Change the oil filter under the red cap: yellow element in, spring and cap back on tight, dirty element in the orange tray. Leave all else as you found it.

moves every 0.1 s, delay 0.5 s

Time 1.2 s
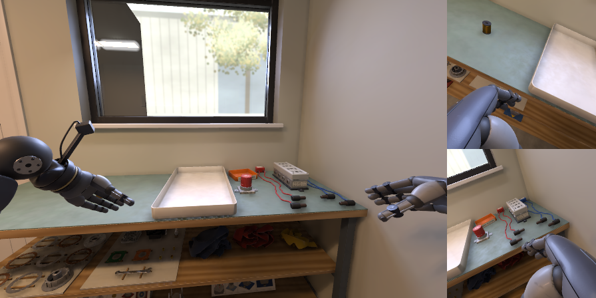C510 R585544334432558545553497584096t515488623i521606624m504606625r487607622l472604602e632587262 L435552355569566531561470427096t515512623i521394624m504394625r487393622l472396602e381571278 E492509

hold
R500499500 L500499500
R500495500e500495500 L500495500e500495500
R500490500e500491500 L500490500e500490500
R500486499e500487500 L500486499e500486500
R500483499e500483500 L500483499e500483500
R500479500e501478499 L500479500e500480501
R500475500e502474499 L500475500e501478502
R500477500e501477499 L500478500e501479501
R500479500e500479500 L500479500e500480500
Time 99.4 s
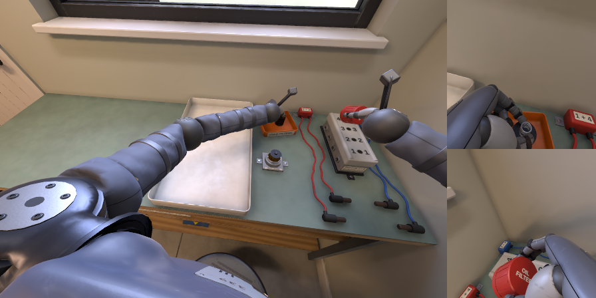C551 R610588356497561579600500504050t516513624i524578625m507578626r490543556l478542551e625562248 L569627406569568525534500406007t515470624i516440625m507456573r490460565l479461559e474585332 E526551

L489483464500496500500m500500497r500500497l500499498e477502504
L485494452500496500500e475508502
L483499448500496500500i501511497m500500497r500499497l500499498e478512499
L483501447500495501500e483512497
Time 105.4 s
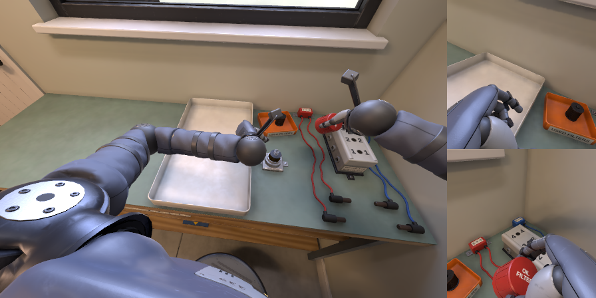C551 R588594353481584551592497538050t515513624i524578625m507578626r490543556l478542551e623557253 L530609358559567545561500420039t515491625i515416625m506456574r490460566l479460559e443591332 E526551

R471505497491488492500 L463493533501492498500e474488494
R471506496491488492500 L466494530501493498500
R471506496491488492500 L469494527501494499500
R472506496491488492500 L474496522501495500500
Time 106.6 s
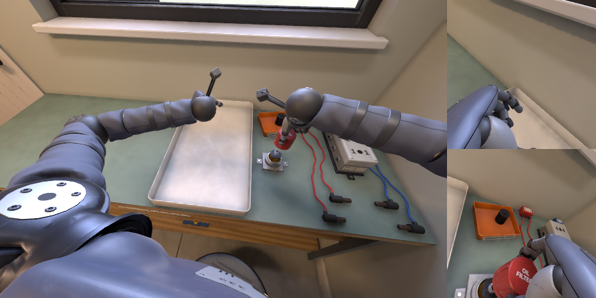C551 R553603347498600502558500581050t515513624i524578625m507578626r490543556l478542551e604550275 L490602395548562563580500440039t515491625i515416625m506456574r490460566l479460559e411578327 E526551

R500520500
R501524500
R501523501
R500520500e498508501
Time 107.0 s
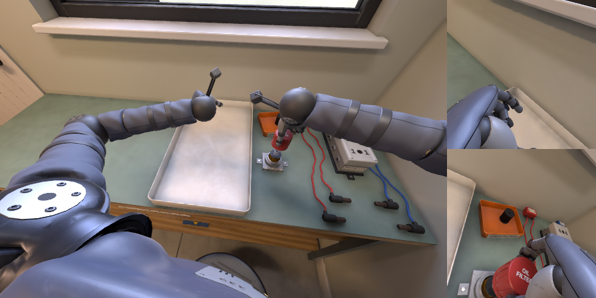C551 R551603347500600500556500583050t515513624i524578625m507578626r490543556l478542551e601550277 L490602395547562563580500440039t515491625i515416625m506456574r490460566l479460559e411578327 E526551

R500517500
R499515500
R500515499
R500512500
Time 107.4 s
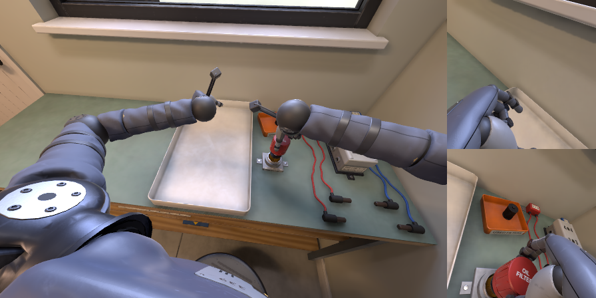C551 R551612347500600500556500583050t515513624i524578625m507578626r490543556l478542551e601554277 L490602395547562563580500440039t515491625i515416625m506456574r490460566l479460559e411578327 E526551

R500509500
R500506499
R500505500
R500505500
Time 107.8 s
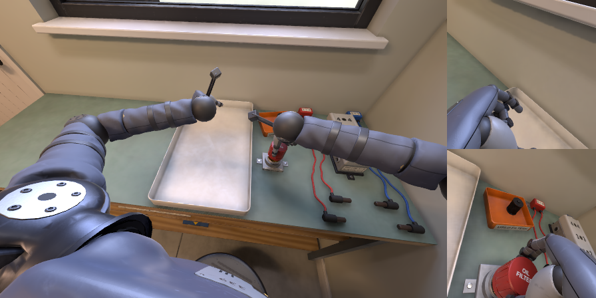C551 R551620347500600500556500583050t515513624i524578625m507578626r490543556l478542551e601558277 L490602395547562563580500440039t515491625i515416625m506456574r490460566l479460559e411578327 E526551

R500504500
R500503499
R500502499500501500500
L501500500
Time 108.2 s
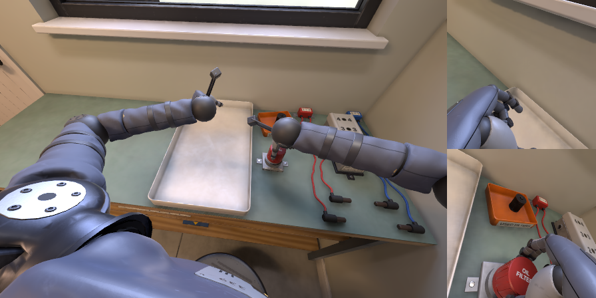C551 R551624347500600500556500583050t515513624i524578625m507578626r490543556l478542551e600561277 L490602395547562563580500440039t515491625i515416625m506456574r490460566l479460559e411578327 E526551

hold
R501502499500502500500
R501502499500513500500
R501502499499526500500e479504513
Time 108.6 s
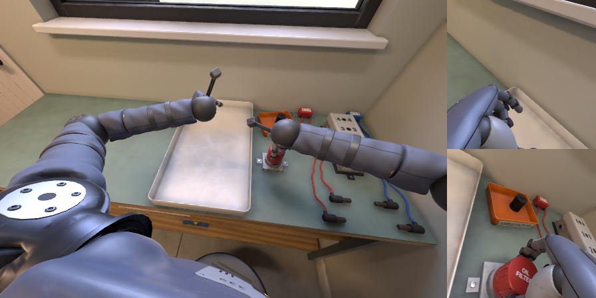C551 R551625348500600501556500583050t515513624i524578625m507578626r490543556l478542551e600562277 L490602395547562563580500440039t515491625i515416625m506456574r490460566l479460559e411578327 E526551

R500502499499537500500
R500502499500542500500
R500502499500544500500e464512515
R500502499500544500500
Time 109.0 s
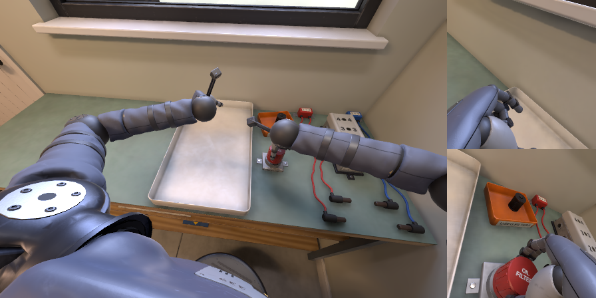C551 R551625348500600501560499580050t515513624i524578625m507578626r490543556l478542551e600562278 L490602395547562563580500440039t515491625i515416625m506456574r490460566l479460559e411579327 E526551

R500502499499544500500
R500502499499544500500e464502510
R500502499500540500500e468492510
R500502499500533500500e473491508
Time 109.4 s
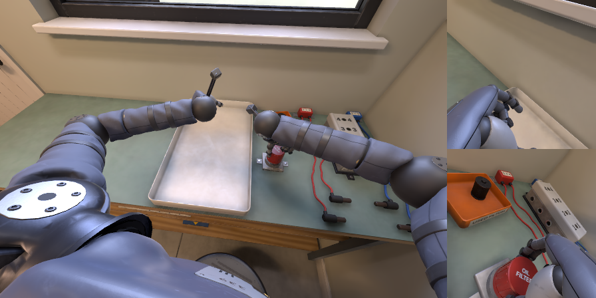C551 R551625348500600501593500537050t515513624i524578625m507578626r490543556l478542551e589565283 L490602395547562563580500440039t515491625i515416625m506456574r490460566l479460559e411579327 E526551

R500502499500519500500
R499502499500507501500
hold
hold
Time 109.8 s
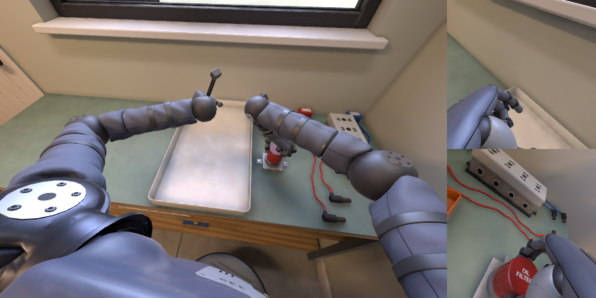C551 R551625347500600500596500473050t515513624i524578625m507578626r490543556l478542551e573568289 L490602395547562563580500440039t515491625i515416625m506456574r490460566l479460559e411579327 E526551

R499502500500499500500t502527495i499487498m499487497
R499501500500498500500t501509499i500496499m500495499
R499500499500496500500t500499500i500501500m500501500
R500500499500491500500t500498500i500502500m500502500
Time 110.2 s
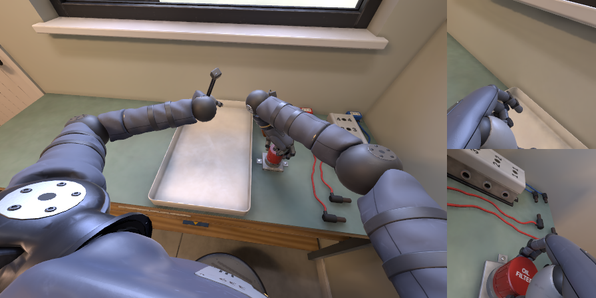C551 R551625347500600501587500451050t515513624i524578625m507578626r490543556l478542551e566566291 L490602395547562563580500440039t515491625i515416625m506456574r490460566l479460559e411579327 E526551

R500500500500480500500t499497500i500503500m500503500e516494498
R500500500500469500500t499496500i500504500m500504500
R500499500500458500500t499493500i499509500m500508500r500498504l500498504
R501500500499451500500t500496500i499506500m500506500l500499503
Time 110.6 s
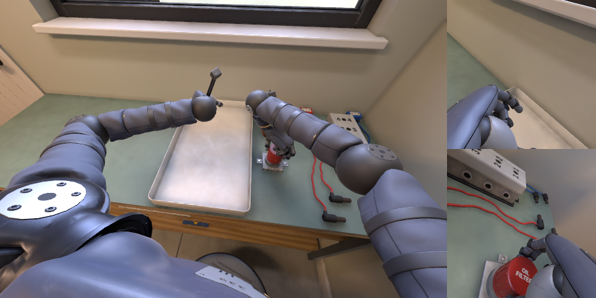C551 R551625347500600501588500452052t516512624i524579625m506579626r490543556l478542551e566566291 L490602395547562563580500440039t515491625i515416625m506456574r490460566l479460559e411578327 E526551

R501500500499448500500i500503500m500503500r500498507l501498506
R500500499500447501500t500501500r500500504
R500499499500447501500r500500503l500500503
R500499499500447500500r500500502l500500502
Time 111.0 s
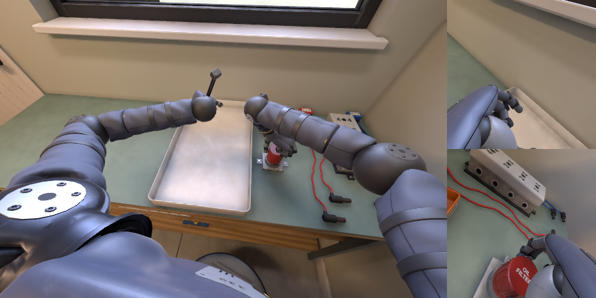C551 R551625347500600501599500487060t515508624i524583625m506583626r490543556l478542551e573564289 L490602395547562563580500440039t515491625i515416625m506456574r490460566l479460559e411579327 E526551

R500499500500447500500r500500502l500500502
R500500500500448500500r500500502e533490475
R500500500500451501500r500500502
R500500500500455501500l501500501
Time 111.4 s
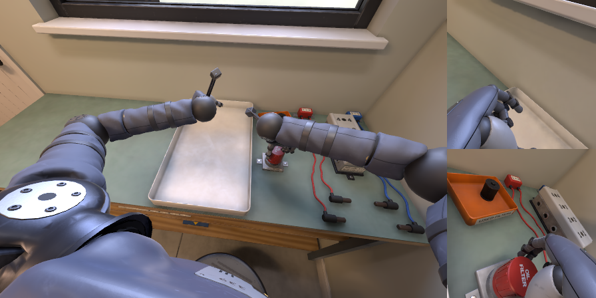C551 R551625347500600500578500562067t515506624i524587625m506587626r490541562l479540557e591559283 L490602395547562563580500440039t515491625i515416625m506456574r490460566l479460559e411579327 E526551

R500500501500460501500r500499501
R501499502500466501500e505490496
R501499502500470501500
R501500501500471500500
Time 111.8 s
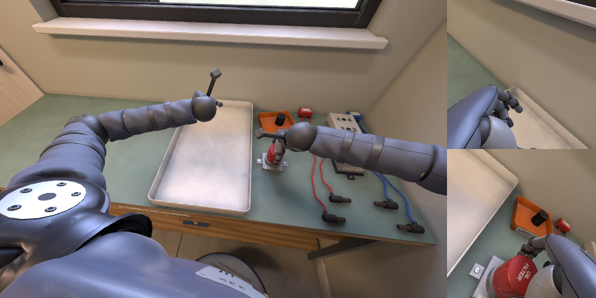C551 R551625347501600500510500599067t515506624i524587625m506587626r490541565l478540559e606555273 L490602395547562563580500440039t515491625i515416625m506456574r490460566l479460559e411578327 E526551

R501500501501470500500
R500500500500469500500e497532500
R500500499500468500500
R500501499500464500500
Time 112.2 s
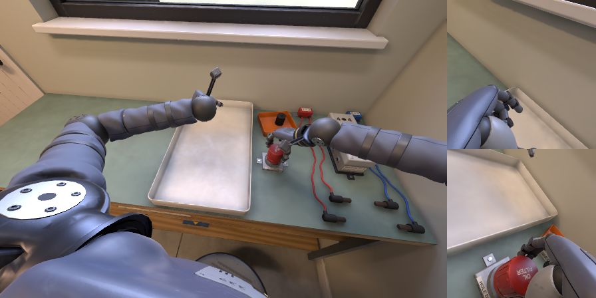C551 R551625347500600500454500589067t515506624i524587625m506587626r490540566l479540559e612552268 L490601395547562563580500440039t515491625i515416625m506456574r490460566l479460559e411578327 E526551

R500500500500457500500
R499500500500452500500
R499500501501449500500
R499500500501450499500
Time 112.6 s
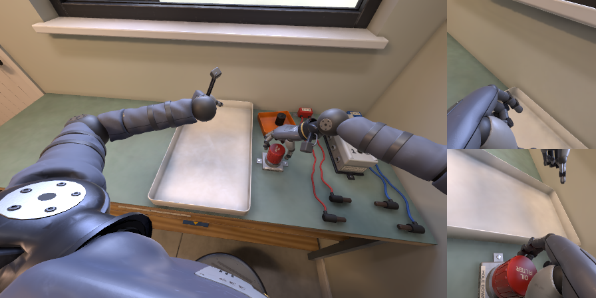C551 R551624347500600500420500560067t515506624i524587625m506587626r490540566l479540559e611559268 L490601395547562563580500440039t515491625i515416625m506456574r490460566l479460559e411578327 E526551

R499500500500457499500
R500499500500469499500
R501499500500485498500
hold
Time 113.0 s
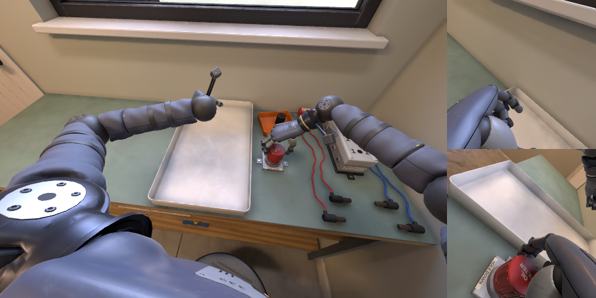C551 R551624347499600500400499498066t515506624i524587625m506587626r490540566l479540559e601567275 L490601395547562563580500440039t515491625i515416625m506456574r490460566l479460559e411578327 E526551

hold
hold
R500500500
Rt500502500i500498500m500497500
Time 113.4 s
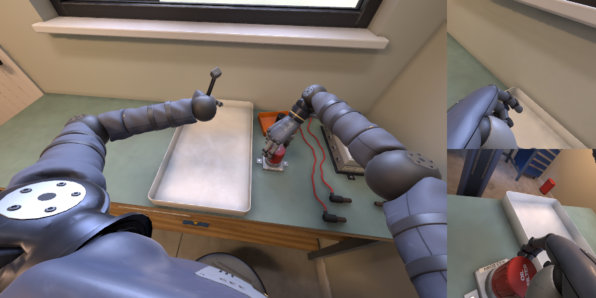C551 R551624347499600500416499446066t515506624i524587625m506587626r490540566l479540559e580566287 L490601395547562563580500440039t515491625i515416625m506456574r490460566l479460559e412578327 E526551

Rt500505500i500495500m500495500
hold
R501500500500501500500t500504500i500495500m500495500
R500500500500503500500t500504500i500495500m500494500
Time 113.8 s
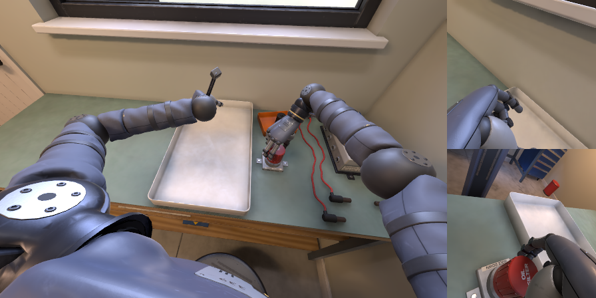C551 R551624347500600500417500445066t515506624i524587625m506587626r490540566l479540559e577566288 L490601395547562563580500440039t515491625i515416625m506456574r490460566l479460559e411578327 E526551

R500500499500507500500t500504500i500495500m500499500
R500500500500511500500t500504500i499500500e519499492
R501500500500521501500t501509499i499496499m500495498r500500499 Le500497501
R501500500500531501500t502521497i499490499m500488497r500500497l500500498
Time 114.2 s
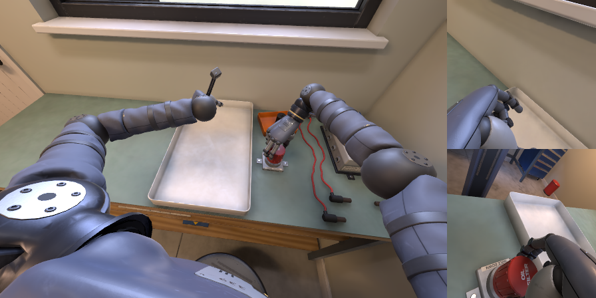C551 R551624347500600500416500445058t515510624i524583625m506583626r490540566l479540559e577566288 L490601395547562563580500440039t515491625i515416625m506456574r490460566l479460559e411578327 E526551

R501500500501541500500t503532493i499482497m499482495
R501500499501548500500r500500497l501500497
R500500499501548501500t504533492i498481497m499482496r500500497e542496469
R500499500500544501500l501500498e531483477
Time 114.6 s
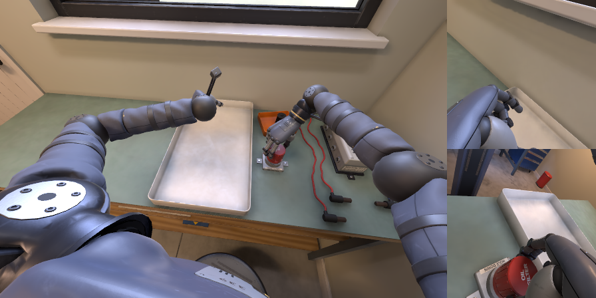C551 R551624347501600500410501457054t515512624i524581626m506582626r490540566l479540559e582566286 L490601395547562563580500440039t515491625i515416625m506456574r490460566l479460559e411578327 E526551

R501500500500540501500r500500497l500500498
R501500500501536500500l500500498e514475491
R500500500501533500500
R500500499500531501500m500483495r500501497l500501498e503482499
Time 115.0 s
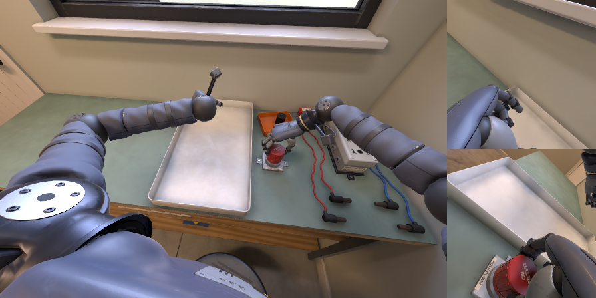C551 R551625347501600500402501519050t514515624i524580625m506579625r490540563l479540557e601568275 L490602395547562563580500440039t515491625i515416625m506456574r490460566l479460559e411578328 E526551

R500500499500532501500e503500497
R500500499500533500500e500515499
R500500499500534500500r499501499l500501498
R500500500500540500500
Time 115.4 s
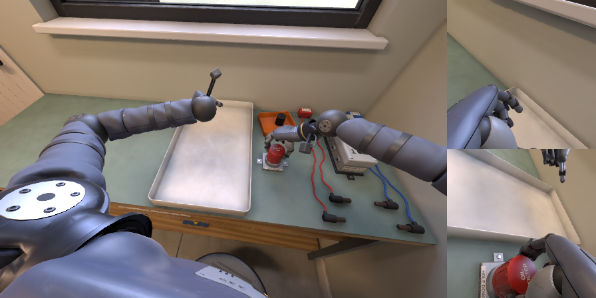C551 R551625347501600500429500570050t515514624i524580625m506579626r490540560l479540554e611559268 L490602395547562563580500440039t515491625i515416625m506456574r490460566l479460559e411578328 E526551

R500500500500546500500
R500500500501541500500r500501499
R499500500500529500500
R500500500500521500500
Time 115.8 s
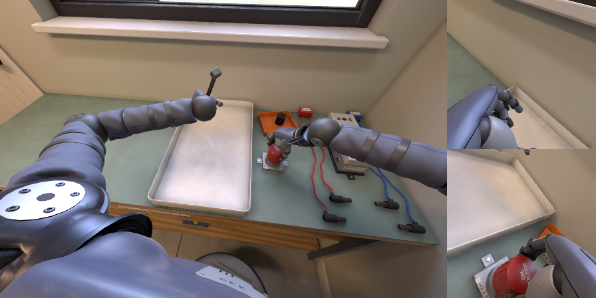C551 R551624347500600500469500595050t515515624i524580625m506579625r490541557l479541553e613557267 L490601395547562563580500440039t515491625i515416625m506456574r490460566l479460559e411578327 E526551

R500500500500518500500e487501510
R500500500500518499500
R500500500500518499500
R500500500500527500500
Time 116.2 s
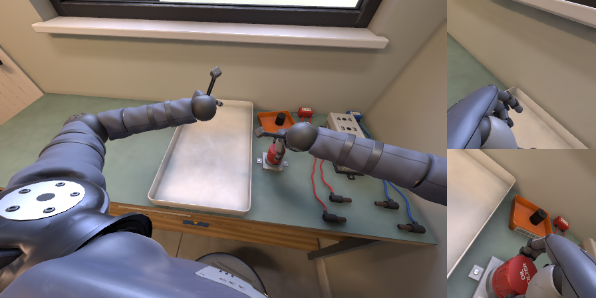C551 R551624347500600501528499596050t515514624i524579625m506579625r490542556l478542551e607562271 L490601395547562563580500440039t515491625i515416625m506456574r490460566l479460559e411578328 E526551

R500500501500541500500e467510519
R500500501500550500500
R500500500500552500500e458504520
R500500500500553500500e456499519
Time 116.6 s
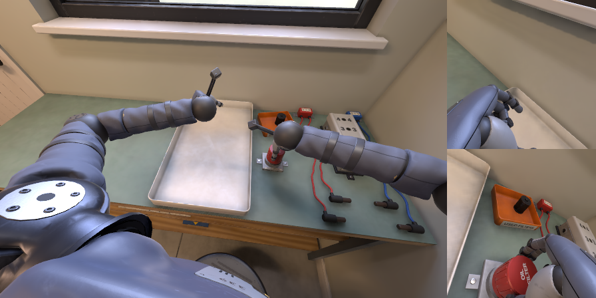C551 R551625347500600501553499585050t515514624i524579625m506579625r490542556l478542551e602564276 L490602395547562563580500440039t515491625i515416625m506456574r490460566l479460559e411578328 E526551

R500500501499553499500e455499515
R500500500499547500500e461496512
R500500500500539500500e468490510
R500499500500525500500
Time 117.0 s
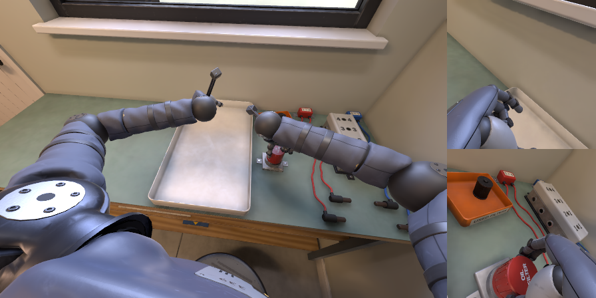C551 R551625347499600501593501537050t514514624i524579625m506578625r490542556l478542551e589568283 L490602395547562563580500440039t515491625i515416625m506456574r490460566l479460559e411578328 E526551

R500499500500510500500
Rt505534491r500501500
hold
Rt505532493i498483497m500484496
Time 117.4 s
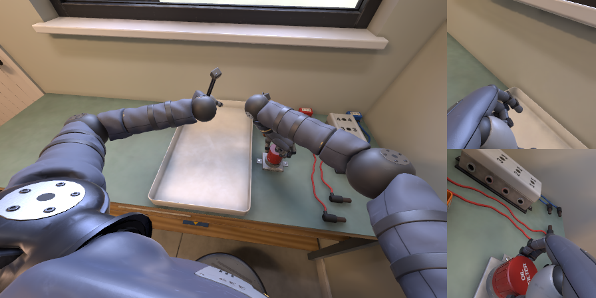C551 R551625347499600500594501465050t514514624i524579625m506578625r490542556l478542551e572567289 L490602395547562563580500440039t515491625i515416625m506456574r490460566l479460559e411578327 E526551

Rt502516498i499492499m500492498
R501498500t499500500i501500500m500500501r500499500
R501498501500497500500t500498500i500502500m500502500
R500498500500494499500t500498500i500503500m500503500
R500498500500485499500t500497500i500504500m500504499
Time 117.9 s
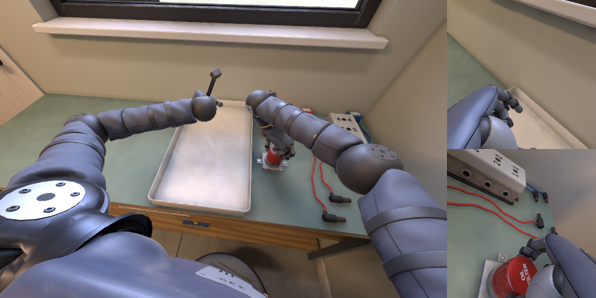C551 R551625347500600500587500451050t515514624i524579625m506578625r490543556l478542551e566566291 L490602395547562563580500440039t515491625i515416625m506456574r490460566l479460559e411578328 E526551

R500499500500474500500t500492499i500508500m500508499r500499502l500499501e521490497
R501500500500462500500t500494500i500505500m500506500r500499504l500499503
R501501499500453500500t501497500m500503500l501497504
R500501499500448500500i499500500r500499506l501499505
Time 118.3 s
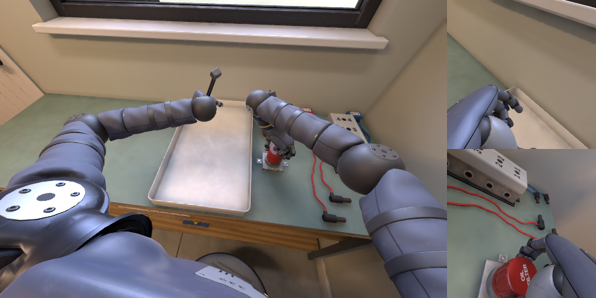C551 R551625347500600500589500454055t514511625i525581625m506580626r490542556l478542551e567565291 L490602395547562563580500440039t515491625i515416625m506456574r490460566l479460559e411578327 E526551

R500501499500447500500t500501500e542493483
R500500499499447500500t500501500r500500504l500500503
R500500500499447500500t500501500r500500502
R500500500500447500500r500500502l500500502
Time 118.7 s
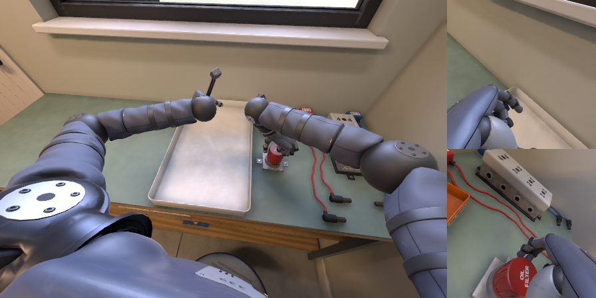C551 R551624347500600501600500499068t514505624i524588626m506588625r490541559l478540553e575562289 L490602395547562563580500440039t515491625i515416625m506456574r490460566l479460559e411578327 E526551

R500501499500447501500e537492473
R500500500500450501500
R500500500500454501500e520489483
R500500500500458501500
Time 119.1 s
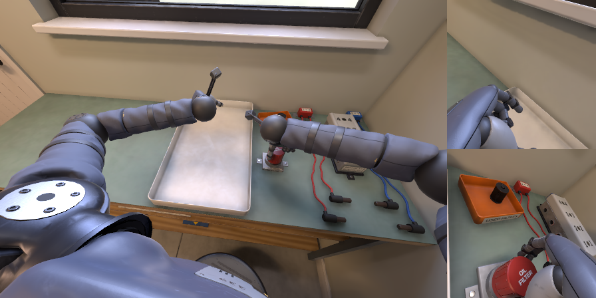C551 R551625347500600500570500571067t515506624i524587626m506587625r490540564l479539558e593558282 L490602395547562563580500440039t515491625i515416625m506456574r490460566l479460559e411578327 E526551

R501499501500464501500
R501499502500469500500
R501500502500471500500
R500500501500470500500
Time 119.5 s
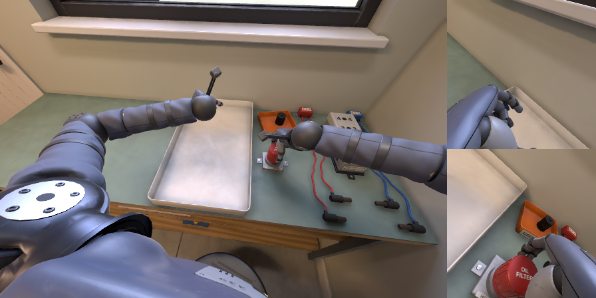C551 R551624347501600500500500600066t515506624i524587626m506587625r490540566l479539559e608554272 L490601395547562563580500440039t515491625i515416625m506456574r490460566l479460559e411577328 E526551

R500500500500469500500e498527500
R500500500500468500500e494534501
R501501499500466500500
R500501499500460500500
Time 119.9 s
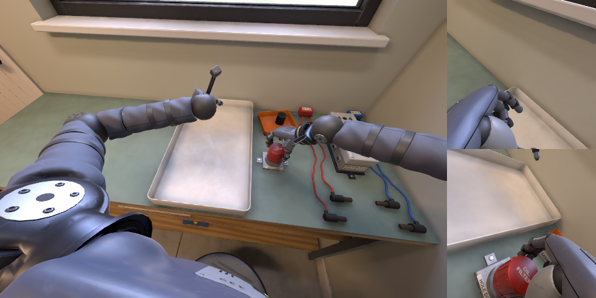C551 R551624347501600500449501586066t515506624i524587626m506587625r490540566l479539559e612550268 L490600395547562563580500440039t515491625i515416625m506456574r490460566l479460559e411577328 E526551

R499500501501454500500
R499500501501450500500
R500500500500448500500e447496534
R500500499500454499500
